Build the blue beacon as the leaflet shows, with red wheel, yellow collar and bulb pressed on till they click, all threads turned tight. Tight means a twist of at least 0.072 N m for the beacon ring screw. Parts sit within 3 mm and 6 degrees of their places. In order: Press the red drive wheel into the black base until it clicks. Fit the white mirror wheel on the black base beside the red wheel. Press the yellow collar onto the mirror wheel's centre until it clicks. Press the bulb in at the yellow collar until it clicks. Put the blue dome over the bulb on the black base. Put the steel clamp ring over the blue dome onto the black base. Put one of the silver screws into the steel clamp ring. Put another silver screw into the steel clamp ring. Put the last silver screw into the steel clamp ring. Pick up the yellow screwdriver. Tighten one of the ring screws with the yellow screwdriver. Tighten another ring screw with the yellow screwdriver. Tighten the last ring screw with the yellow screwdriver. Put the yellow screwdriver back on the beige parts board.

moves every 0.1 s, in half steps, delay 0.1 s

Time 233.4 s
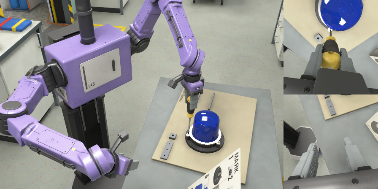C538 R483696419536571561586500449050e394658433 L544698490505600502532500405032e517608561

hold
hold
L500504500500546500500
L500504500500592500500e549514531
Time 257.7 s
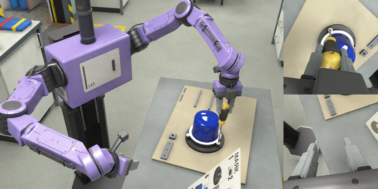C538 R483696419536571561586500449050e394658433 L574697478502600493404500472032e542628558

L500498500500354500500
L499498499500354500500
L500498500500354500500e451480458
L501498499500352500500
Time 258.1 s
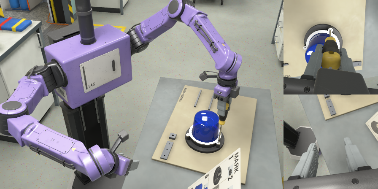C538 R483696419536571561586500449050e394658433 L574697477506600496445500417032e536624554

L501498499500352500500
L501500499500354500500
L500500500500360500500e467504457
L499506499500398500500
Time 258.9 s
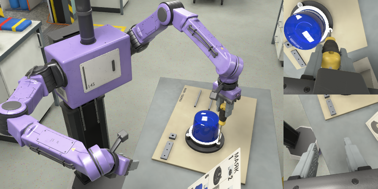C538 R483696419536571561586500449050e394658433 L574698477506600504557500418032e526623543

L501506501500644500500e544502546
L501506501501652501500
L501506501501654501500
L501506501501654501500
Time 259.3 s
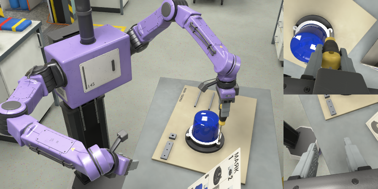C538 R483696419536571561586500449050e394658433 L574698477508600499491500400032e531622550

L500506503500654500500e558530544
L500506503500654500500
L501506501500654500500
L504506502501654501500
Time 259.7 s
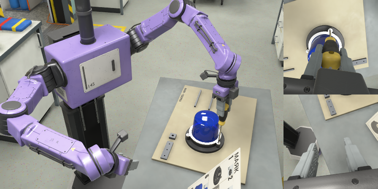C538 R483696419536571561586500449050e394658433 L573698477504600494414500448032e541627558

L504506502500654500500e546548518
L503506500500654500500
L501506501500654500500
L503504500500654500500e531550499
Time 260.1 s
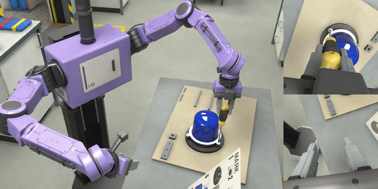C538 R483696419536571561586500449050e394658433 L574698477499600493402500518032e546633559

L503504500500654500500
L504504502499654501500
L504504502499654501500
L501504501497654500500
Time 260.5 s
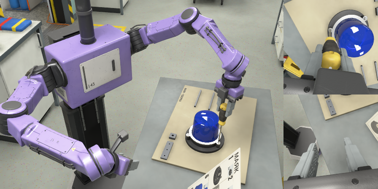C538 R483696419536571561586500449050e394658433 L574698477494600498456499590032e551641558

L501504501497654500500e514538485
L501504499500654500500
L501504499500654500500
L501504499500654500500
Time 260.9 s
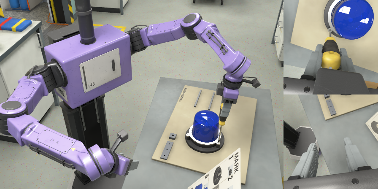C538 R483696419536571561586500449050e394658433 L574698477494600503537499593032e552646555

L501504501499646501500e510534493
L501504501499608501500
L503504500499564501500
hold
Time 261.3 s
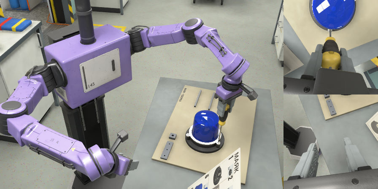C538 R483696419536571561586500449050e394658433 L574698477498600507589499546032e553650554

hold
hold
hold
L501498501501486501500
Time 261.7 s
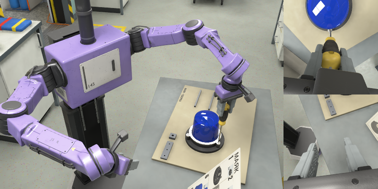C538 R483696419536571561586500449050e394658433 L574698477498600507592499539032e553650554

L501494501501466501500
L501492501501428501500
L500492503500394500500
L499494501500370500500e497476511
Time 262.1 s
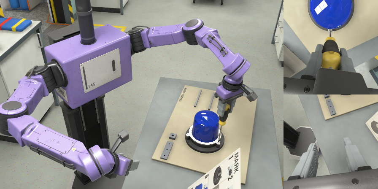C538 R483696419536571561586500449050e394658433 L574698477496600507585500553032e552649554

L499496501500358500500
L501498501500354500500
L501500501501354501500
L501498501501354501500e492470518
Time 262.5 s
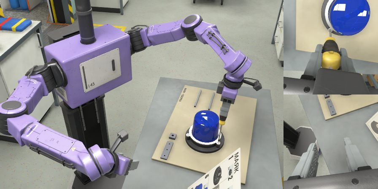C538 R483696419536571561586500449050e394658433 L574697477493600502527500596032e552645556

L499498501500354500500
L499498501500354500500
L499498501500352500500
L499498501501352501500e481462512
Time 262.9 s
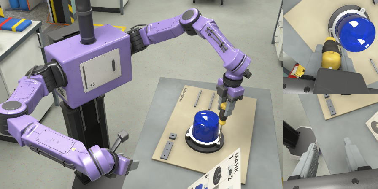C538 R483696419536571561586500449050e394658433 L574697477494600496441500580032e549638559

L499498501501352501500
L499500501500354500500
L500500500500354500500
L500500500500354500500
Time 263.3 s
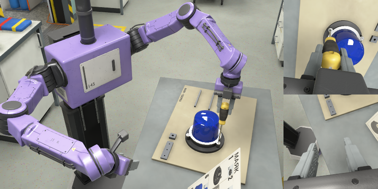C538 R483696419536571561586500449050e394658433 L574697477498600493402500522032e547633560

L500498500500354500500e456460478
L500498500500354500500
L500498500500352500500
L500498500500352500500e451474460
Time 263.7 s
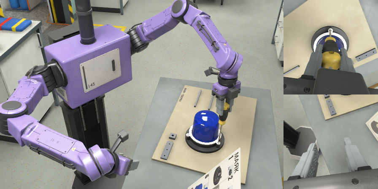C538 R483696419536571561586500449050e394658433 L574697477505600494422500437032e538625556

L500498500500352500500
L500498500500354500500
L500500500500354500500
L500498500500354500500
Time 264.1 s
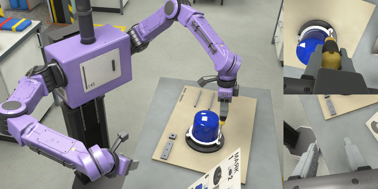C538 R483696419536571561586500449050e394658433 L574697477507600499492500400032e530622548

L500500500501360499500e466506456
L499504499501398499500
L500510500500448500500
L500510500500522500500
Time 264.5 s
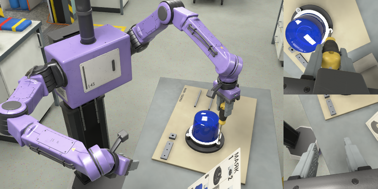C538 R483696419536571561586500449050e394658433 L574697477507600504554500416032e526623543

L500508503500584500500
L500506503500626500500
L500506503501644501500
L501506501501650501500e551510548
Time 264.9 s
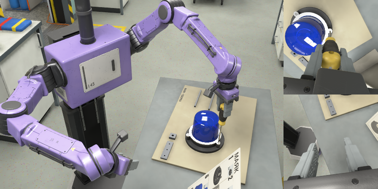C538 R483696419536571561586500449050e394658433 L574698477509600501521499402032e529622547

L501506501501652501500
L501506501501654501500
L501506501501654501500
L501506501501654501500e559538539
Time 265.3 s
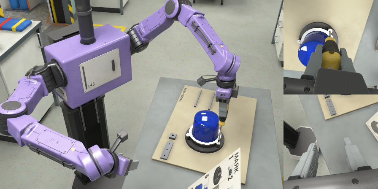C538 R483696419536571561586500449050e394658433 L574698477507600496452500413032e535623553

L501506501500654500500
L503506503500654500500
L503506503500654500500
L503504503500654500500e542552514
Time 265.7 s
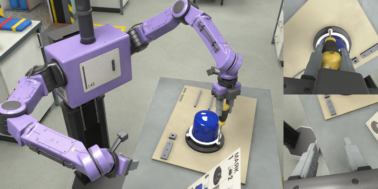C538 R483696419536571561586500449050e394658433 L574698477502600493403500477032e543629559

L504504502500654500500
L503504500500654500500
L503504500500654500500
L501504501499654499500
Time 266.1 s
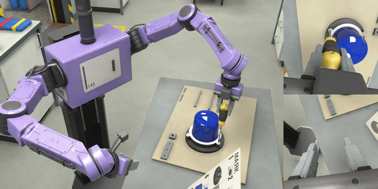C538 R483696419536571561586500449050e394658433 L574698477495600495424499565032e549638559

L501504501497654500500e519544488
L503504500499654501500
L503504500499654501500
L503504500499654501500
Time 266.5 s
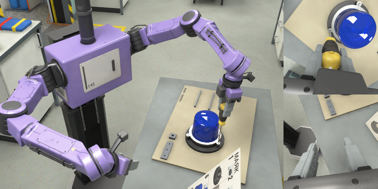C538 R483696419536571561586500449050e394658433 L574698477493600500486499599032e551642557

L500504500497654500500e511536488
L500504500499654501500
L500504500499646501500
L503504500499608501500
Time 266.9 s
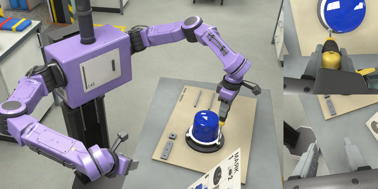C538 R483696419536571561586500449050e394658433 L574698477495600505564499577032e552648555

hold
hold
hold
hold
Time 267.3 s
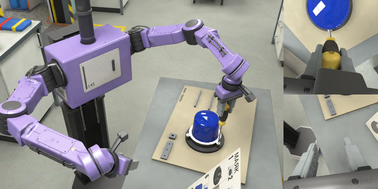C538 R483696419536571561586500449050e394658433 L574698477497600507591499541032e553650554

hold
L500498500501486501500
L500494500501466501500
L500492500501428501500
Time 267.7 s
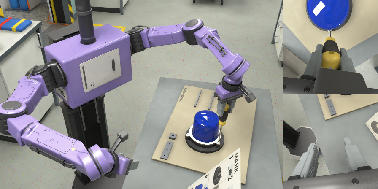C538 R483696419536571561586500449050e394658433 L574698477497600507590500543032e553650554

L499492501500394500500e497482505
L499492501500370500500
L499496501500360500500
L501498501500356500500
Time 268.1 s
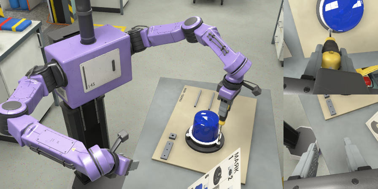C538 R483696419536571561586500449050e394658433 L574697477494600504554500584032e552647554

L501500501501354501500e495470521
L500500503501354501500
L499498501501352501500
L499498501500354500500e489464521
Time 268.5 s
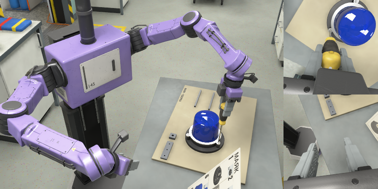C538 R483696419536571561586500449050e394658433 L574697477492600498477500597032e551642557

L499498501500352500500
L500498500500354500500
L500498500500354500500
L500498500500354500500e470458500
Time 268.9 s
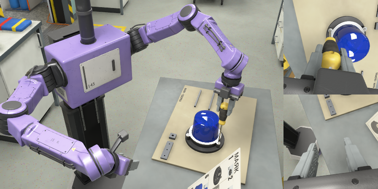C538 R483696419536571561586500449050e394658433 L574697477496600493414500550032e549636560

L499498501500352500500
L499500501500352500500
L500500500500352500500
L500498500500354500500e452464470
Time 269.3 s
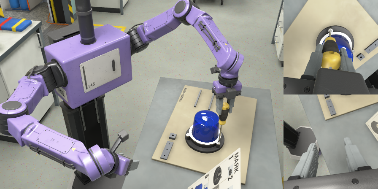C538 R483696419536571561586500449050e394658433 L574697477502600492404500472032e543629559

L500498500500354500500
L500498500500354500500
L500498500500352500500
L500500500500352500500e452488452
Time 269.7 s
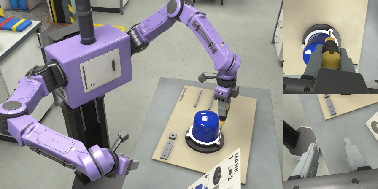C538 R483696419536571561586500449050e394658433 L574697477507600497454500411032e535623554

L501498499500352500500
L501498499500354500500
L500500500500362500500
L500506500500398500500
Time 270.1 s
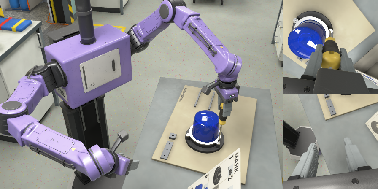C538 R483696419536571561586500449050e394658433 L574697477507600503532500405032e528622546

L500510500501450499500
L500510500500522500500
L499508501500584500500e524496527
L500506503500624500500e539496543
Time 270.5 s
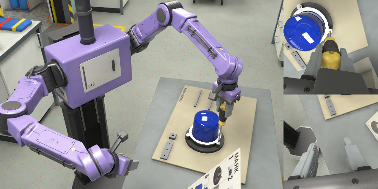C538 R483696419536571561586500449050e394658433 L574698477507600504553500415032e525623542

L500506503500644500500
L501506501501650501500
L501506501501654501500
L501506501501654501500
